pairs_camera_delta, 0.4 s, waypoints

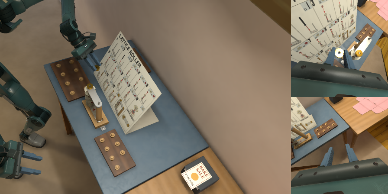R -379 239 899, 60 39 70, 13 82 -56, 39. L -233 -145 1209, 48 74 47, -47 67 -58, 26. Base. Camera 1131, 13 -58 -81

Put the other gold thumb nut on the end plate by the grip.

R: position x=+0 y=+0 z=+1 rotation rx=+0.1 ry=+0.0 rz=+0.0 | L: position x=+3 y=+111 z=-84 rotation rx=+1.1 ry=+0.7 rz=+1.6 grip=-26 | base forward=+0 left=+0 turn_left=+0.0
